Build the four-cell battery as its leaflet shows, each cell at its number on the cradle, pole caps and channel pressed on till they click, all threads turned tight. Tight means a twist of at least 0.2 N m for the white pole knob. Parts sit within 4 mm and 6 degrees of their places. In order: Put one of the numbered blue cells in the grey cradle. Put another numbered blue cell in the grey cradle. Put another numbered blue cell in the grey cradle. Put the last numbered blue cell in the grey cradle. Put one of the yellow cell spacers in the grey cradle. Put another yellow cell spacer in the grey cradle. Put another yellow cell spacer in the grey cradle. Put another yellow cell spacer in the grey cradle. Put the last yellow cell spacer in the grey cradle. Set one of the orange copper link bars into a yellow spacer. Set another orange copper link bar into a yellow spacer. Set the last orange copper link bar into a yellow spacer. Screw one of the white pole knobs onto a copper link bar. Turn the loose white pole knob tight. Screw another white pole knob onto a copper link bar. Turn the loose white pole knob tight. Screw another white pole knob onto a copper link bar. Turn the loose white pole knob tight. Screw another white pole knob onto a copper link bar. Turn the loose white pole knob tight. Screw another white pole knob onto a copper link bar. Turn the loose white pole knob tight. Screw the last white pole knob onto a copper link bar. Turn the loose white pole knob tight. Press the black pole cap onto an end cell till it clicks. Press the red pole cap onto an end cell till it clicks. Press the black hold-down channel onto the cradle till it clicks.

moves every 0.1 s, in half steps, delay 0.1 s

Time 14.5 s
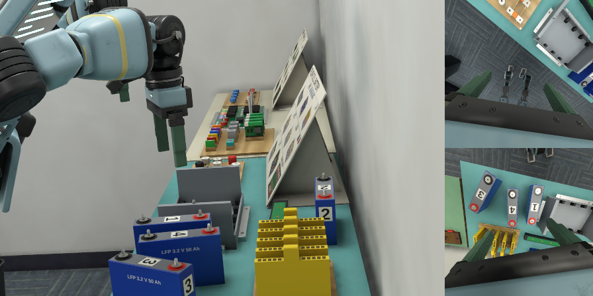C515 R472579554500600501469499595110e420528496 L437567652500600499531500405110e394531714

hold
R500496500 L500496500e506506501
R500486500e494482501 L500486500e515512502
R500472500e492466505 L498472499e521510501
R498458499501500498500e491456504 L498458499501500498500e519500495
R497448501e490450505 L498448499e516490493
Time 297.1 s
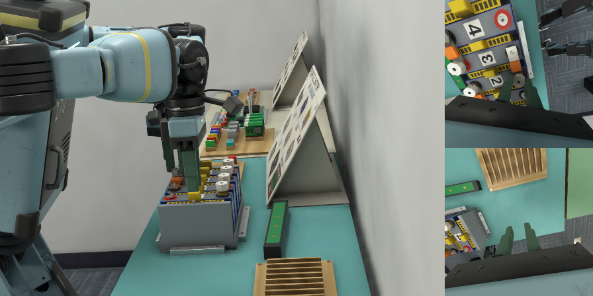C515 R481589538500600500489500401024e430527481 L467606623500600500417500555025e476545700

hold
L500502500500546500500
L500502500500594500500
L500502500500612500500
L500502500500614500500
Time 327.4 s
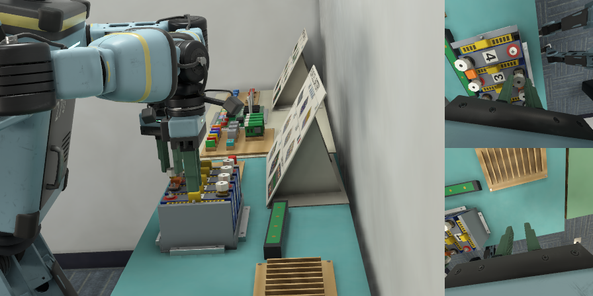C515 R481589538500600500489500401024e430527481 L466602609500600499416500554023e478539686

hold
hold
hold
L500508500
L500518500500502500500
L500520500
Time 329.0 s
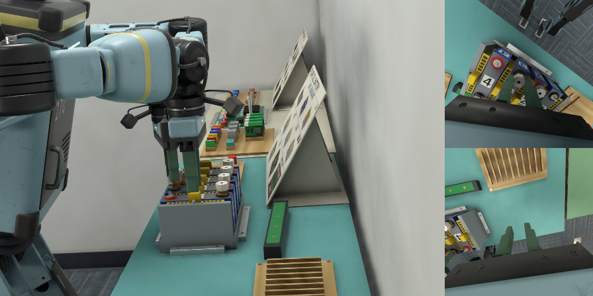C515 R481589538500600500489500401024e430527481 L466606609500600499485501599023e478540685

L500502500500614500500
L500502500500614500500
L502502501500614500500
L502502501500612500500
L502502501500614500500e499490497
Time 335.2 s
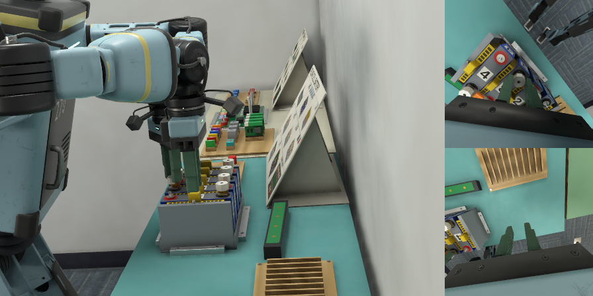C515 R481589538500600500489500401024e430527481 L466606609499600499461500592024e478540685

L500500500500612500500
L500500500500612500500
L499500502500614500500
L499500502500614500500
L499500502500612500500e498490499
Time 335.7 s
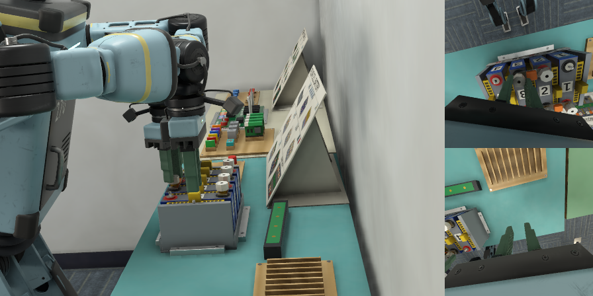C515 R481589537500600500489500401024e430527481 L466606609499600499560501580024e478538685

L499500502500612500500
L501500503500612500500
L501500503500614500500
L501500503500614500500
L501500503500612500500
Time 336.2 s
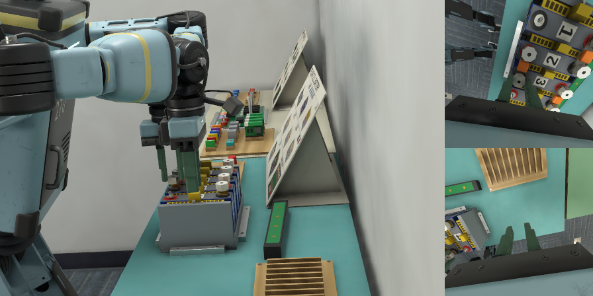C515 R481590537500600500489500401024e430527481 L466606609500600499599500488024e478536685

L501500503500612500500e501490498
L502500501500612500500
L502500501500612500500
L502500501501612498500
L502500501501614498500
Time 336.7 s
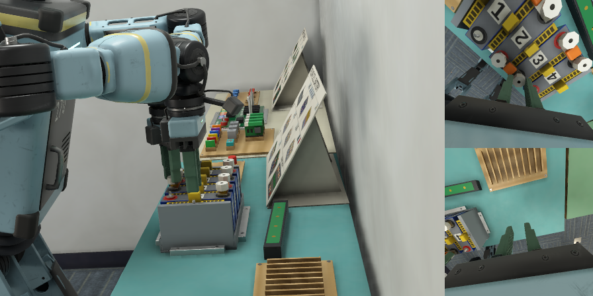C515 R481589538500600500489500401024e430527481 L465606609499600499539500408024e478535684

L502500501500614500500
L502500501500614500500e500492500
L502500501500614500500
L503500499500612500500
L503500499500612500500
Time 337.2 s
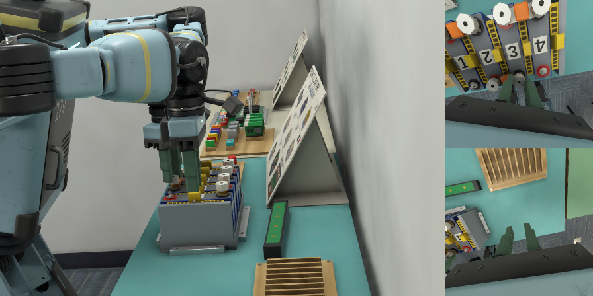C515 R481589538500600500489500401024e430527481 L465607609499600500439499420024e478534684

L503500499500606500500
L503500499500572500500
L501500498500536500510
L501500498500520500509
L500500500500506500500e498494499
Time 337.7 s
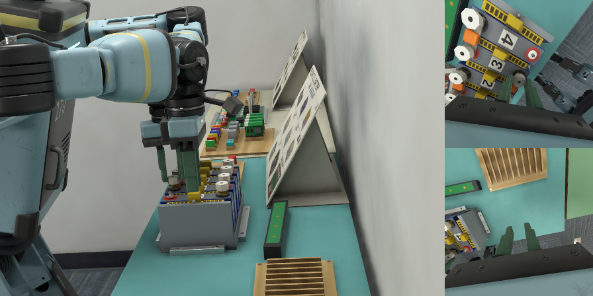C515 R481589538500600500489500401024e430527481 L466607609500600500401500483033e478534684

L500500500500462500500e499494502
L498500499500414500500
L497502501500390500500
L500500500500388500500
L500500500500388500500
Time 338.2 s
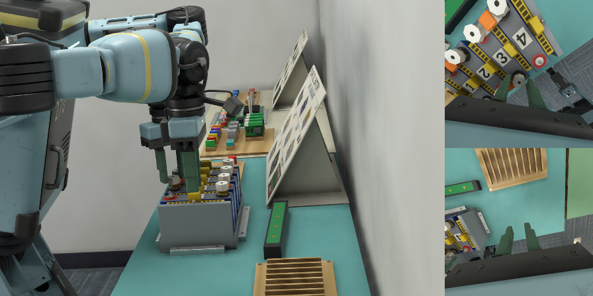C515 R481590538500600500489500401024e430527481 L466607609499600500420500440033e478534684

L500500500500386500500e500500500
L500500500500388500500
L500500500500388500500
L500500500500388500500
L500500500500386500500
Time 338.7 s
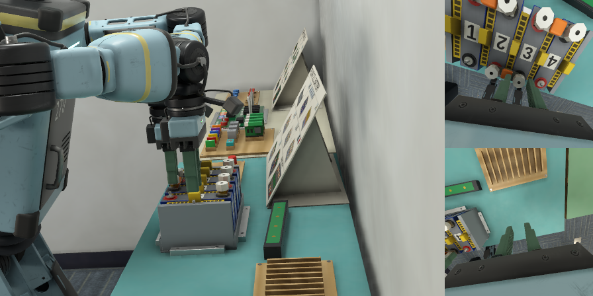C515 R481589538500600500489500401024e430527481 L466607609499600500511500401033e478535684

L500500500500388500500e500500500
L500500500500388500500
L500500500501388498500
L500500500500386500500
L500500500500388500500
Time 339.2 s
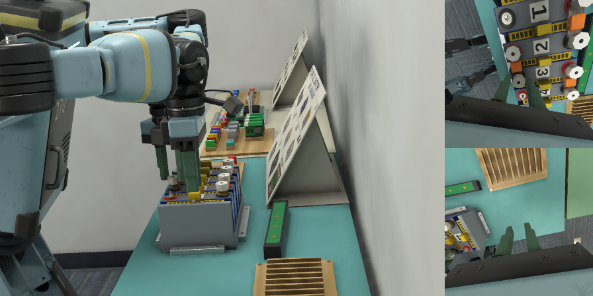C515 R481589538500600500489500401024e430527481 L466607609500600500592500460033e478536684

L500500500500388500500
L500500500500386500500e500500500
L500500500500386500500
L500500500500386500500
L500500500500388500500
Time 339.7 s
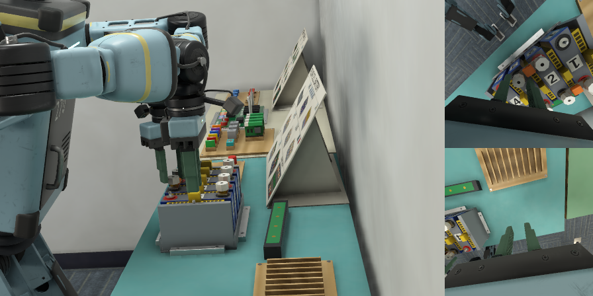C515 R481589538500600500489500401024e430527481 L466607609499600499580501560033e478537685

L500500500500388500500
L500500500500386500500
L500500500500388500500e500502500
L500500500502388501500
L500500500502386501500
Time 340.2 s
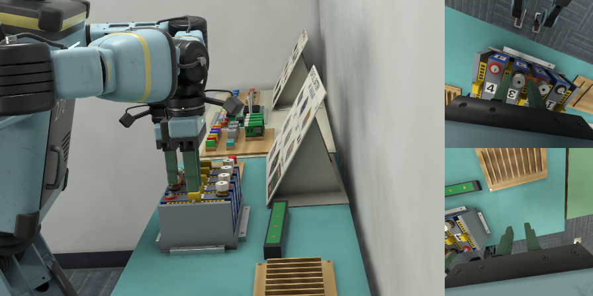C515 R481589538500600500489500401024e430527481 L466607609500600499489501599033e478539685

L500500500500392500486
L500500500500428500500
L500500500500466500500
L500500500500488500500
hold
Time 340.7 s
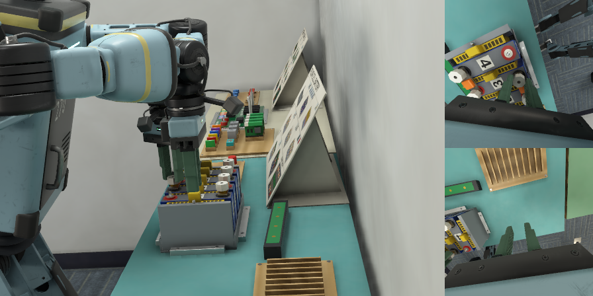C515 R481589538500600500489500401024e430527481 L466607609499600499423500564025e478541686

hold
L500500500500546500500
L500500500500594500500
L500500500500612500500e500486496
L500500500500614500500
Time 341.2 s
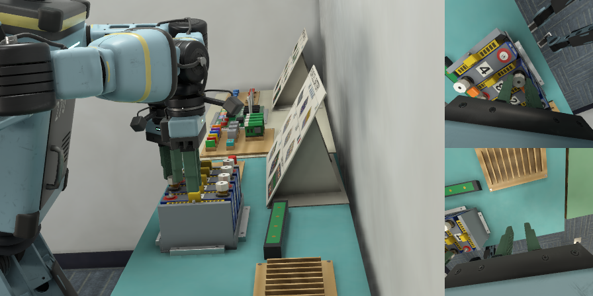C515 R481589538500600500489500401024e430527481 L466607609499600499447500585025e478541686

L500500500500612500500
L500500500500612500500
L500500500500612500500
L500500500500612500500
L499500502500614500500e501488498
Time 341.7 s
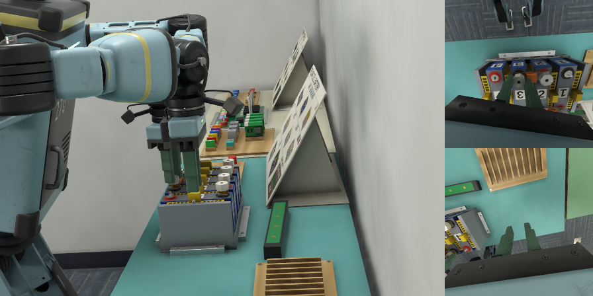C515 R481589538500600500489500401024e430527481 L466607609499600499547501588025e478538685

L499500502500614500500
L501500503500612500500
L501500503500612500500
L501500503500614500500
L502500501500614500500
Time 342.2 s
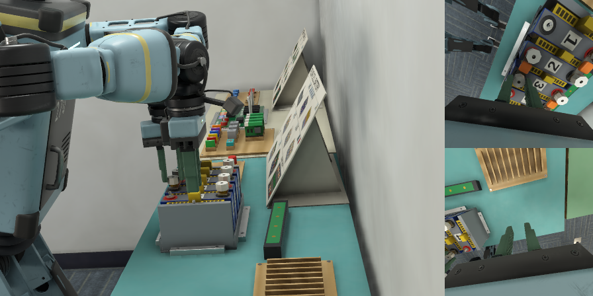C515 R481589537500600500489500401024e430527481 L466607609500600499600501504025e478537685

L502500501500612500500e499490497
L502500501500612500500
L502500501500612500500
L502500501500612500500
L502500501500612500500
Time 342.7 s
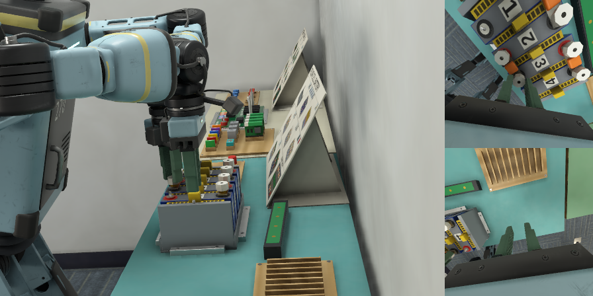C515 R481589538500600500489500401024e430527481 L466607609499600499553500415025e478535684

L502500501500614500500
L502500501500614500500e500490500
L502500501500612500500
L502500501500612500500
L502500501500614500500
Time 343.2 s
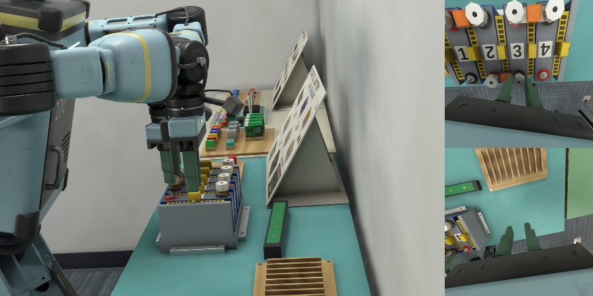C515 R481589538500600500489500401024e430527481 L466607609499600500453499412025e478534684

L503500499500614500500
L503500499500606500500
L503500499500572500500
L500500500500538500510
L500500500500520500508
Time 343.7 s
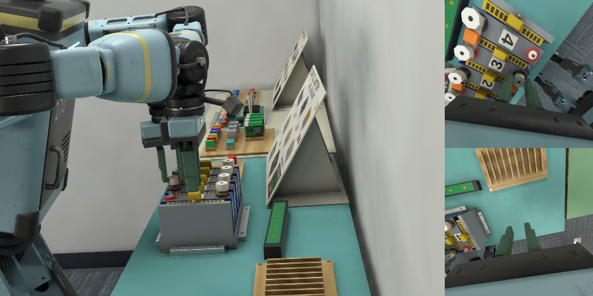C515 R481589538500600500489500401024e430527481 L466607609500600500401499484025e478534684

L500500500500506500500
L500500500500460500500e500496500
L500500500500414500500
L501500498500392500500
L500502500500386500500
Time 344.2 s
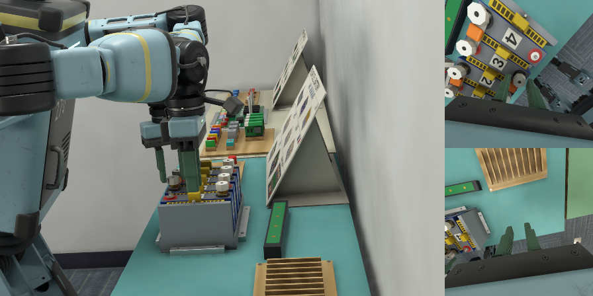C515 R481589538500600500489500401024e430527481 L466607609500600500407500463033e478533684

L500500500500386500500e499500502
L500500500500388500500
L500500500500388500500
L498502499500388500500
L500500500500388500500
